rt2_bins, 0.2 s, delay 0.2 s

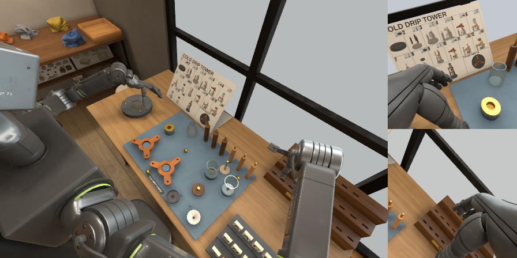R 519 -442 335, 0 0 -100, 100 0 0, 81, tips 13 -10 103, 18 89 104, 3 90 105, -11 90 102, -24 88 86. L 515 211 191, -10 -46 -88, -99 12 5, 81, tips 13 10 103, 18 -89 104, 3 -90 105, -11 -90 102, -24 -88 86. Base. Camera 126 -377 820, 48 39 -78, 65 -76 3

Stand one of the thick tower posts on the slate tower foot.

0 128 128 128 128 128 128 0 128 128 128 128 128 128 128 128 128 128 128 128 128 128 128 134 95 133 145 120 108 0 128 128 128 128 128 128 128 128 128 128 128 128 128 128 128 128 128 128
